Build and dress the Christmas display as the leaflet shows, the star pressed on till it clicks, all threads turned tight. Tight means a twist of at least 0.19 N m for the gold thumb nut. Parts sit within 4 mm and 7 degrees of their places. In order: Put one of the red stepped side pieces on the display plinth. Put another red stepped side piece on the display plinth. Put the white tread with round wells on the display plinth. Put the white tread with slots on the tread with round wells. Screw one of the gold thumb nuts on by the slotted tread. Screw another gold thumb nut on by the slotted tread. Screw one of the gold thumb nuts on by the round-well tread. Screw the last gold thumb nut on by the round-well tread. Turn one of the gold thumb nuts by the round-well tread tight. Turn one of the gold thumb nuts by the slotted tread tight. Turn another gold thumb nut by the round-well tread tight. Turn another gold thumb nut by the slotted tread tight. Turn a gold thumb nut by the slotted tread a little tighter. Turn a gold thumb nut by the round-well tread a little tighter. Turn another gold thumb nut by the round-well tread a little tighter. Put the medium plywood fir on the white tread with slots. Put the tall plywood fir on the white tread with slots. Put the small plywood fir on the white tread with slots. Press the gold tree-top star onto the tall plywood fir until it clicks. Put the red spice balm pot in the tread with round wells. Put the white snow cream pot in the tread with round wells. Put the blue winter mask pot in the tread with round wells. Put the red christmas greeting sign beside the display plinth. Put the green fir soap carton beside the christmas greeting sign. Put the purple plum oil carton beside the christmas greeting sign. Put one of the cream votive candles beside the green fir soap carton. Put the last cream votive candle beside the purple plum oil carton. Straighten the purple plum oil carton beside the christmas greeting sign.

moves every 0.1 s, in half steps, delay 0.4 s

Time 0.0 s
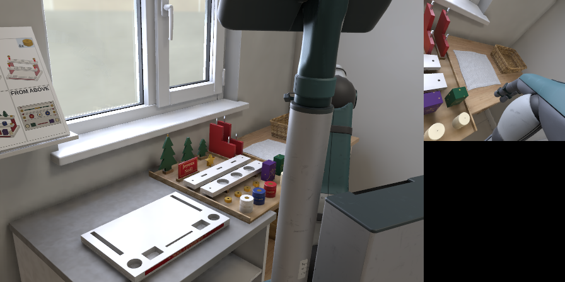C521 R583603563501600500518500598096t515488623i521606624m504606625e565544448

hold
E510494
E535480
E567462
E593447
E600443
E586451
E555468
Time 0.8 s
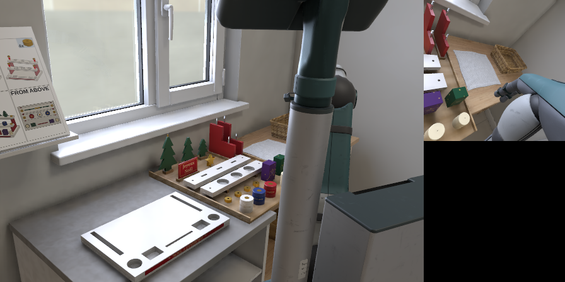C521 R583603563500600500518500598096t515488623i521606624m504606625e564544448

hold
hold
hold
hold
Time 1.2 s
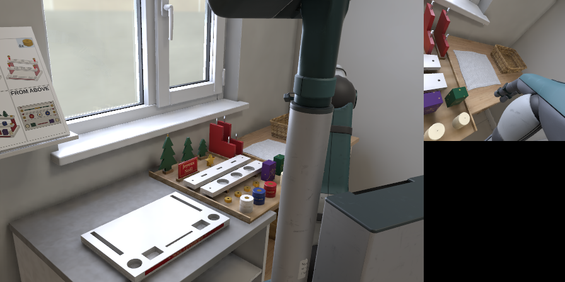C521 R583603563500600500518500598096t515488623i521606624m504606625e565544448

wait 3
R500496500
R500488500e500488500
R500478500e500476500
R500470500e500466500
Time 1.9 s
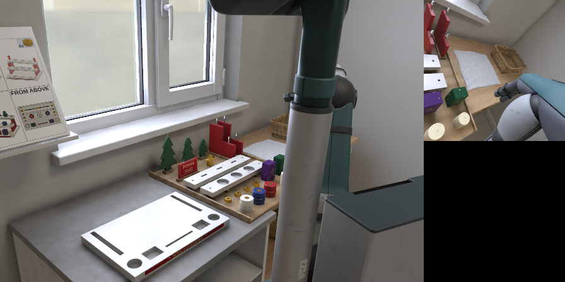C521 R583603563500600500518500598096t515488623i521606624m504606625e565544448

R500462500e500462500
R500454500e500458500
R500448500e500458500
R500450500e500458500
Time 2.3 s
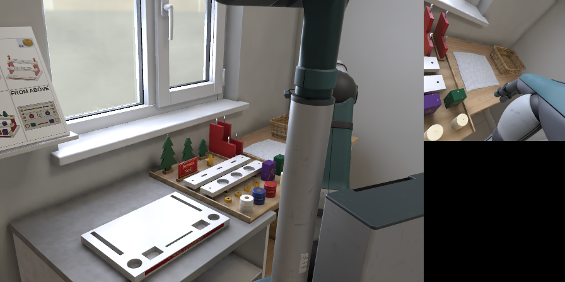C521 R583599563500600500518500598096t515488623i521606624m504606625e564541448

R500458500e500458500
R500458500e500458500
R500456500e500458500
R500460500e500458500
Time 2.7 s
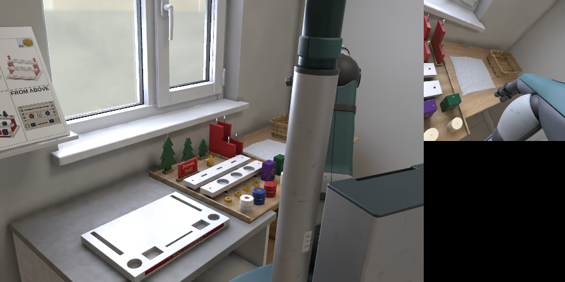C521 R583589563500600500518500598096t515488623i521606624m504606625e564532448

R500460500e500458500
R500458500e500458500
R500458500e500458500
R500458500e500458500
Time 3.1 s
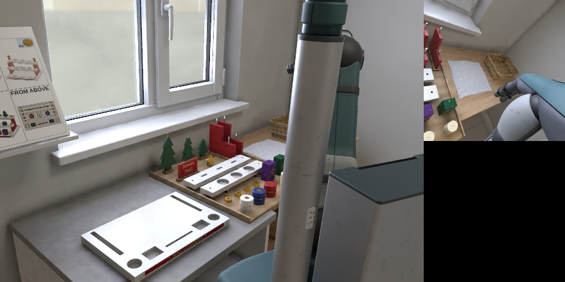C521 R583578563500600500518500598096t515488623i521606624m504606625e564521448

R500460500e500458500
R500458500e500458500
R500456500e500458500
R500460500e500458500
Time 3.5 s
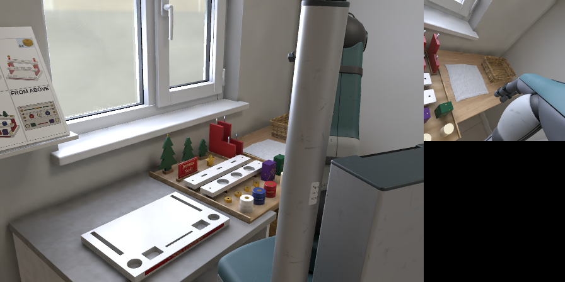C521 R583570563500600500518500598096t515488623i521606624m504606625e564514448

R500460500e500458500
R500460500e500458500
R500456500e500458500
R500458500e500458500
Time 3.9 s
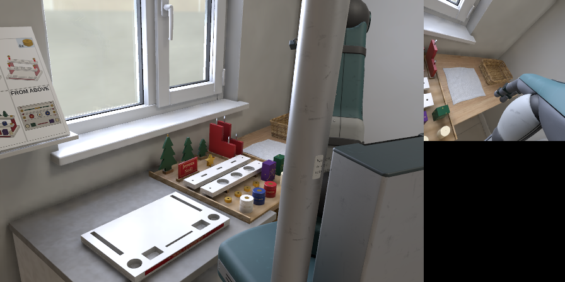C521 R583561563500600500518500598096t515488623i521606624m504606625e564504448

R500458500e500458500
R500458500e500458500
R500458500e500458500
R500458500e500458500
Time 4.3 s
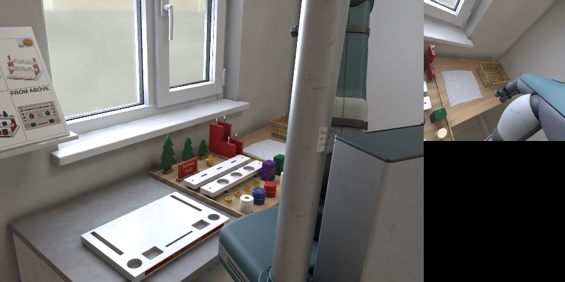C521 R583551563500600500518500598096t515488623i521606624m504606625e564495448

R500460500e500458500
R500466500e500458500
R500476500e500464500
R500486500e500480500
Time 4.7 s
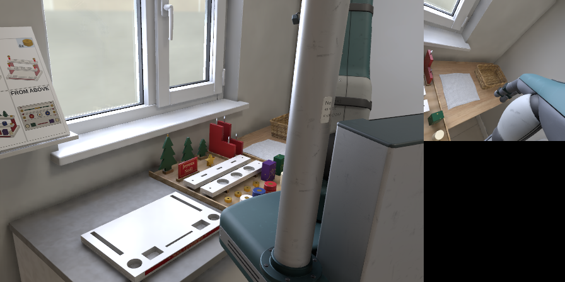C521 R583542563500600500518500598096t515488623i521606624m504606625e564486448

hold
hold
R479530461503498500500
R458562422506494500500
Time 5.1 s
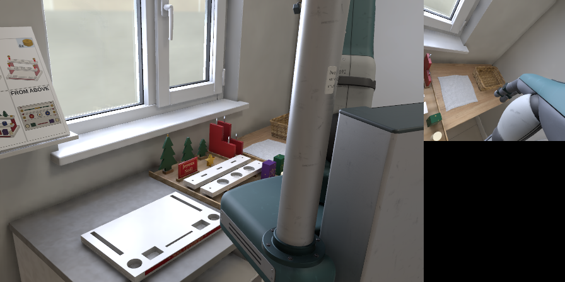C521 R583536563500600500518500598096t515488623i521606624m504606625e565477448

R450572404507494498500
R451572408506494500500
R454576411506494500500
R456578410506492500500
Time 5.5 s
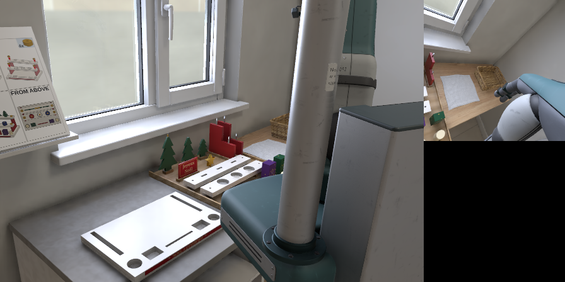C521 R580541558501600501517499598096t515488623i521606624m504606625e564475445

R456576407504492498500
R456580410504492501500
R456590424506492500500
R457600441506490500500
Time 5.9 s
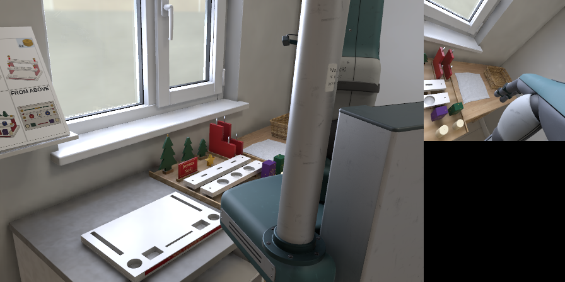C521 R570557538501600507512493599096t515488623i521606624m504606625e560469428

R453608465507490501500
R456608486507490501500
R472568498504494501500
R487522499
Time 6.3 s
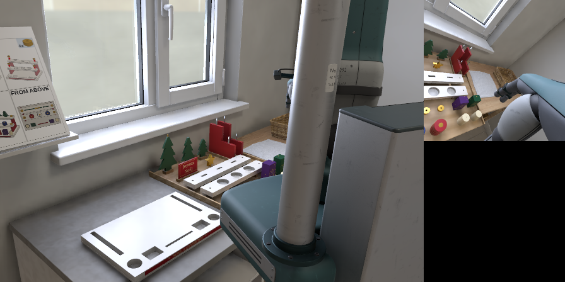C521 R560578519502599513505487599096t515488623i521606624m504606625e558468421

hold
hold
hold
hold
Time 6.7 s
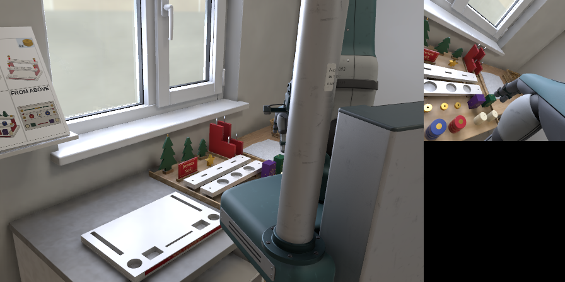C521 R554594517500599516500484599096t515488623i521606624m504606625e557471434

R501498501
R500498503
R500500503
hold
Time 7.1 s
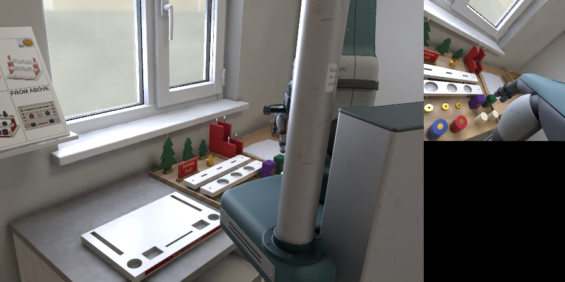C521 R554593517500599516501484599096t515488623i521606624m504606625e557471434

hold
hold
B500500503
B500500508
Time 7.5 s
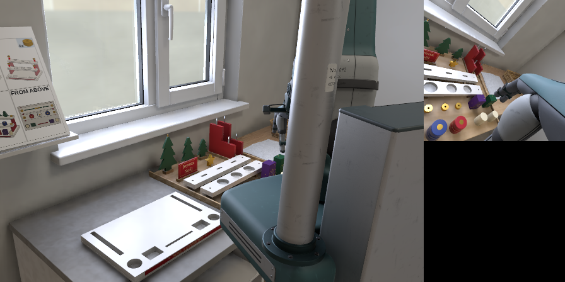C521 R554593517500599516501484599096t515488623i521606624m504606625e557471434

B500500514
B500500519
B500500524
B500500529
R499500499 B500500535
B500500540
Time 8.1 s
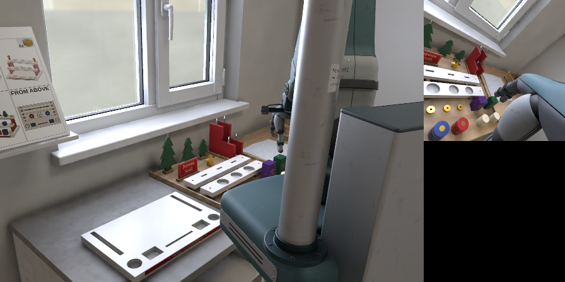C521 R551593517500599516498484599096t515488623i521606624m504606625e556471434

B500500545
R498500501 B500500549
B500500553
B500500557
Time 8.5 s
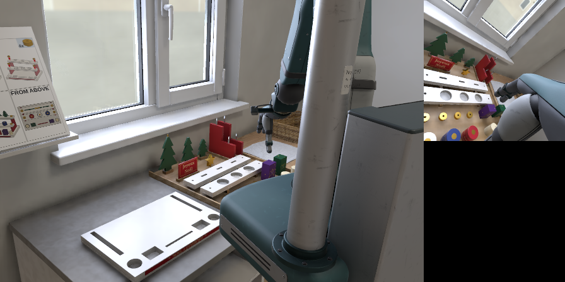C521 R541593515498599516490484598096t515488623i521606624m504606625e553471433

B500500562
B500500566
R499500498502498499500 B500500568
B500500571
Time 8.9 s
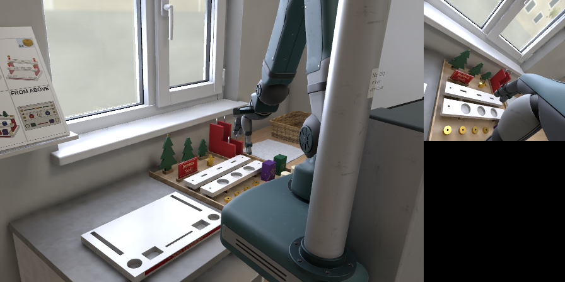C521 R520593510495599516473484595096t515488623i521606624m504606625e546471431

R500500500500500500500 B500500575
B500500578
B500500579
B500500581
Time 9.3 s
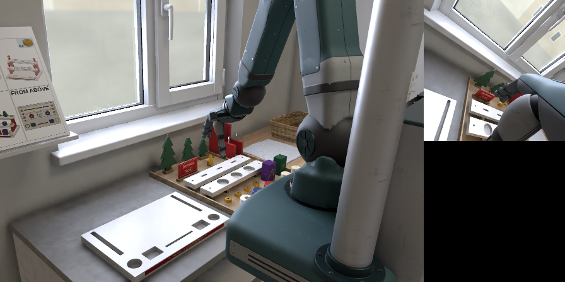C521 R498593499492599515454483587096t515488623i521606624m504606625e539471427

B500500583
B500500584
B500500585
B500500586
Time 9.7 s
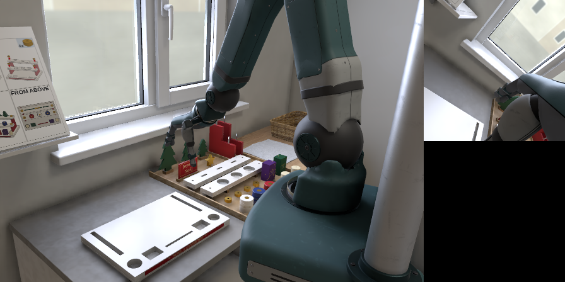C521 R478593483489599513437483576096t515488623i521606624m504606625e534471422

R500500498 B500500586
B500500585
B500500585
B500500584
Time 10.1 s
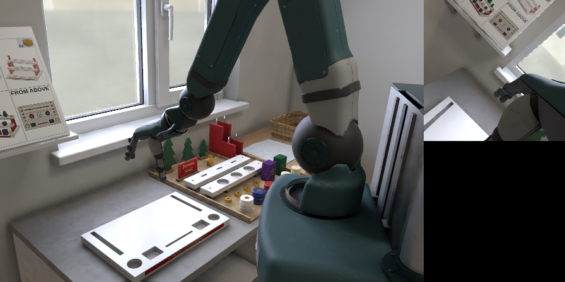C521 R457593455486599510418483555096t515488623i521606624m504606625e527471411

B500500582
B500500580
B500500579
B500500577
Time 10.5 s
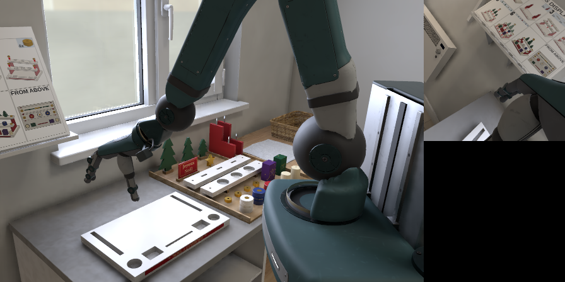C521 R446593430484599506408483535096t515488623i521606624m504606625e525471404

B500500574
B500500570
B500500567
B500500564
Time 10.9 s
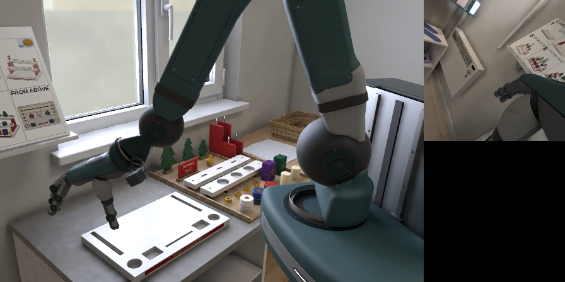C521 R442593396483599502402483508096t515488623i521606624m504606625e524471392

B500500560
B500500556
R498500501 B500500551
B500500547
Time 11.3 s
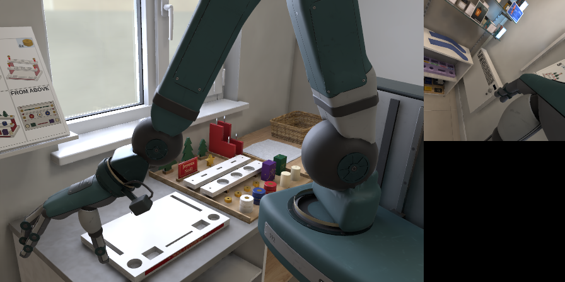C521 R444593371483599498402483487096t515488623i521606624m504606625e526471384

B500500542
B500500537
B500500532
B500500528
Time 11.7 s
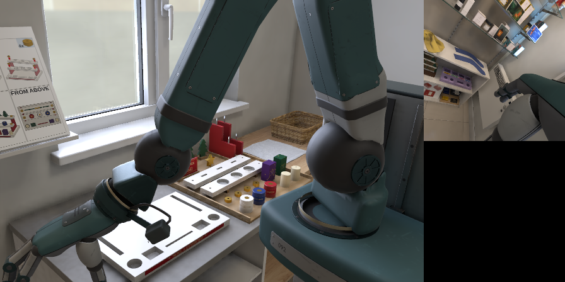C521 R450593351484599495406483471096t515488623i521606624m504606625e528471378

B500500522
B500500516
R499500503 B500500511
B500500506
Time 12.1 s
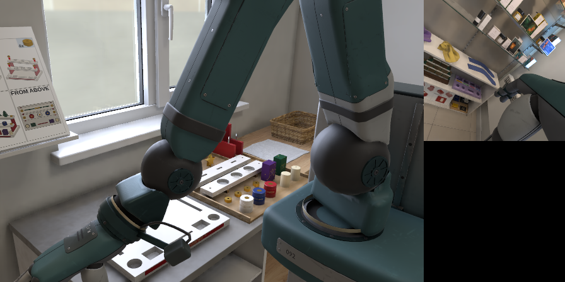C521 R455593340484599494409483462096t515488623i521606624m504606625e530471376

hold
hold
hold
B497500500
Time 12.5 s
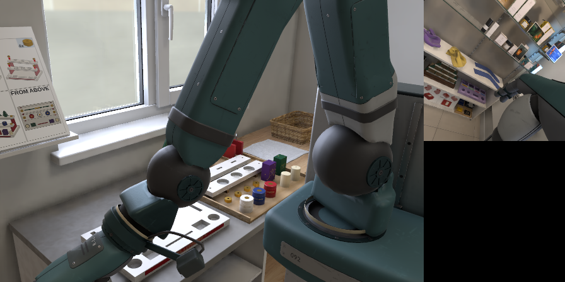C521 R458593335485599493411483457096t515488623i521606624m504606625e531471374

B488500499
B476500497
B464500495
B454500494
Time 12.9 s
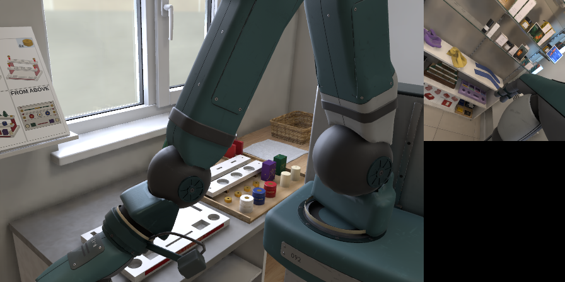C521 R458594334485599493411483457096t515488623i521606624m504606625e531471374

B447500493
B441500492
B437501492
B435501492
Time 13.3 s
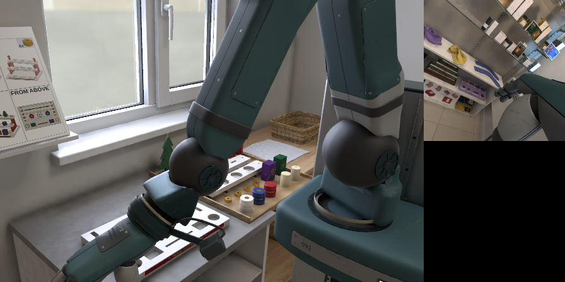C521 R465594345485599493411483457096t515488623i521606624m504606625e537471381

B437500493
B440500494
B445500493
B453500493
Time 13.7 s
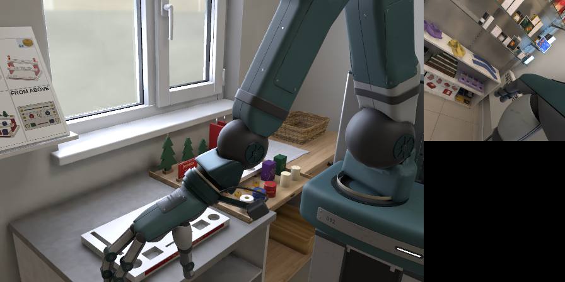C521 R484593370484599494410483460096t515488623i521606624m504606625e558471407

B462500495
B473500497
B485500498
B493500499
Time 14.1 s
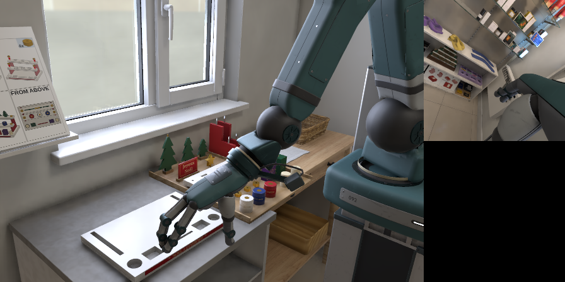C521 R498593388484599494409483461096t515488623i521606624m504606625e571471421

B491500501
B480500503
B467500503
B457500504
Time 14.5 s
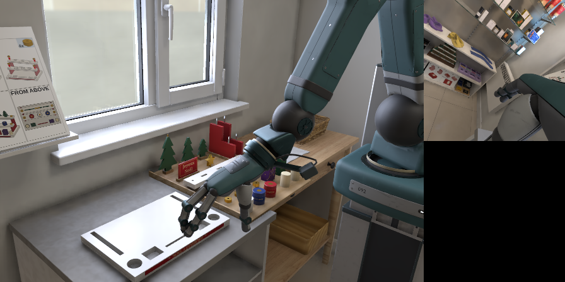C521 R504593397484599494409483462096t515488623i521606624m504606625e579471431

B449500504
B442500505
B437500505
B435500506
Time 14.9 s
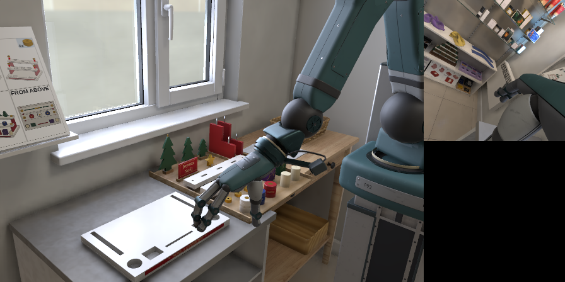C521 R512593403484599494409483462096t515488623i521606624m504606625e585471437

B436500506
B438500505
B443500505
B450500505
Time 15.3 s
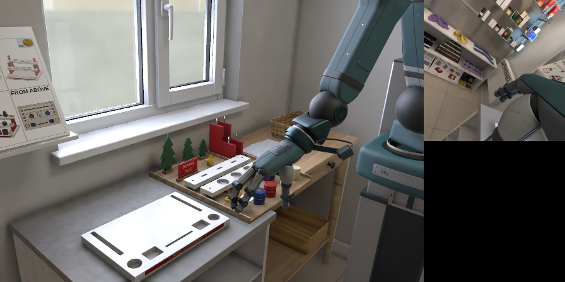C521 R533593423484599494410483460096t515488623i521606624m504606625e607471460

B459500504
B469500503
B480500501
hold
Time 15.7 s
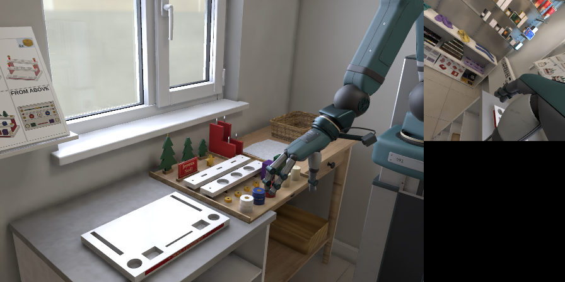C521 R549593439484599493410483459096t515488623i521606624m504606625e621471474

hold
hold
hold
hold
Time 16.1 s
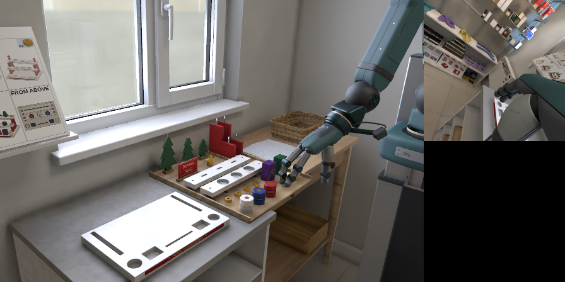C521 R557593447484599493411483458096t515488623i521606624m504606625e631471485

hold
hold
hold
hold
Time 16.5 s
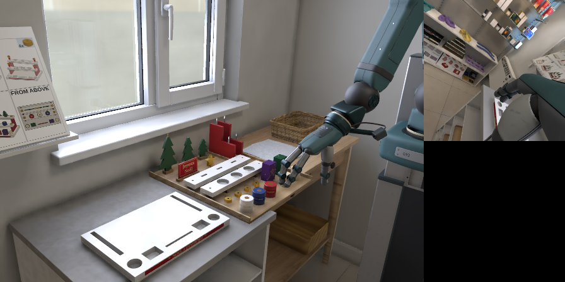C521 R557593447484599493411483459096t515488623i521606624m504606625e630471485

E495501
E479504
E454509
E425515
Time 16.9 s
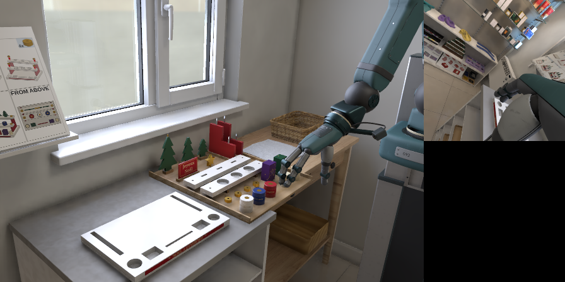C521 R557593447485599493411483459096t515488623i521606624m504606625e630471485

E397520
E373525
E354529
E340531
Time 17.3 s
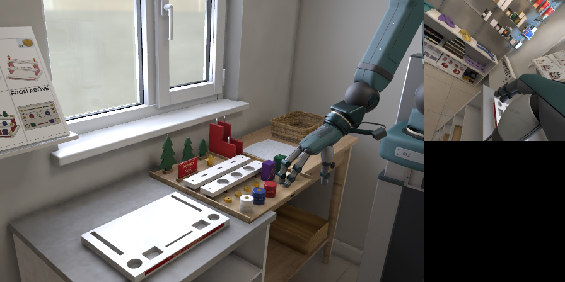C521 R557593447485599493411483459096t515488623i521606624m504606625e630471485

E333532
E333532
E339531
E352529
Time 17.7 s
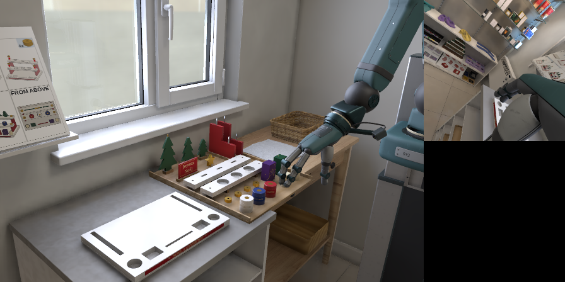C521 R557593447485599493411483459096t515488623i521606624m504606625e630471485

E371526
E394521
E422515
E452509
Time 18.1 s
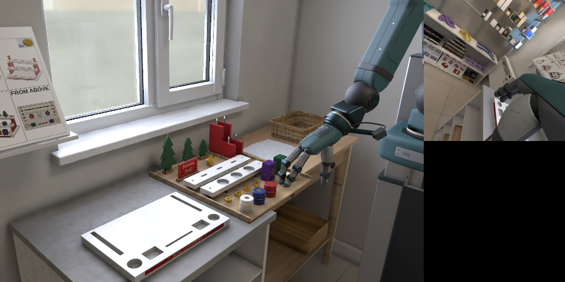C521 R557593447485599493411483459096t515488623i521606624m504606625e630471485

hold
hold
hold
hold
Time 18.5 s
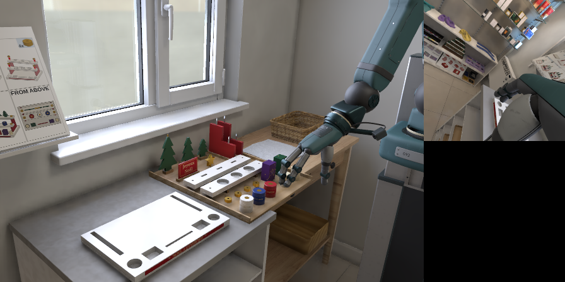C521 R557593447485599493411483459096t515488623i521606624m504606625e630471485

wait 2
R479500558500516500500t500503501i500497501m500496500
R460500615500534500500t500505501i500494501m500499500
R452498637500538500500t500510503i500493502m500496501
R454498641500538500500t500503500i500497500m500495500
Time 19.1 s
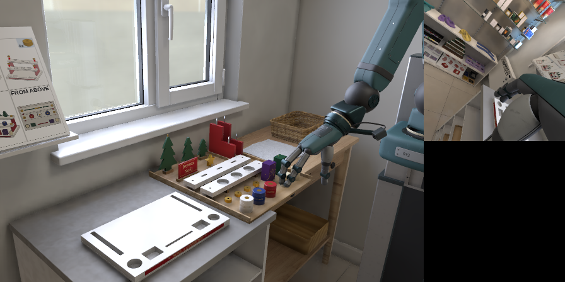C521 R557593447485599493411483459096t515488623i521606624m504606625e630471485

R459500645501538502500t500505500i500496500
R463500649501538502500m500496499
R471498653503538500500t500502500i500499500m500499500
R478498654503538500500t500516501i500490501m500494500
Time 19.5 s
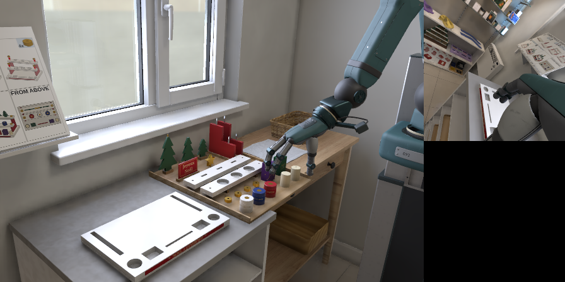C521 R550593466484599496404483477094t515493624i521600626m504604625e629471489

R484500655503536500500t500501500i500501500m500499500
R487500655503536500500t500508500i500495500m500496500
R489500655501534502500t500492499i500504499m500501500
R491498654501534502500
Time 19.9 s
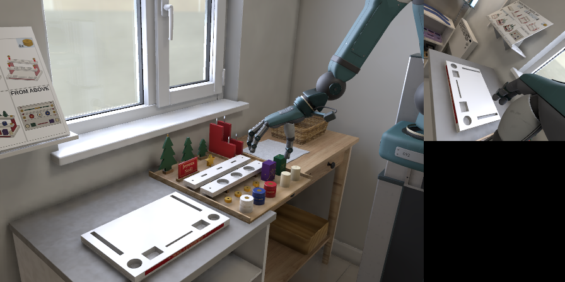C521 R542593495483599500402483504085t515498625i521596626m504599625e626471496

R494500654503532500500m500501500
R494500651503528500500i500502500
R488504648503526500500
R482508643503524500500
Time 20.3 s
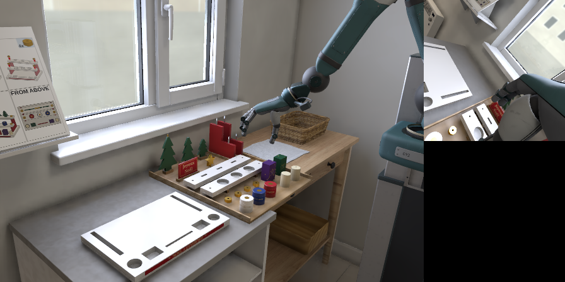C521 R539593527484599505406483530074t515505625i521592626m504595625e623473504

R474514634503520500500
R469520628501516502500
R463522622501514502500
R461524619501512502500
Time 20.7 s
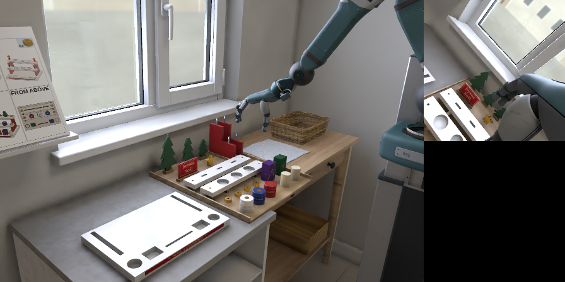C521 R536593558485599508415483550083t515498624i521596626m504596625e618477515

R461524616501510502500
R460524615501510502500
R457524615501510502500
R457524615501508502500
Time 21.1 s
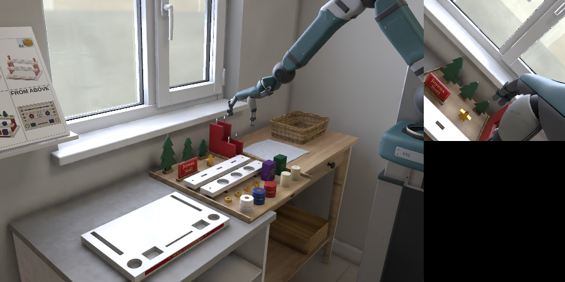C521 R529597585487599510422483560083t515498624i521596626m504596625e609487528

R458524613503508503500
R461522608503508503500
R476514566
hold
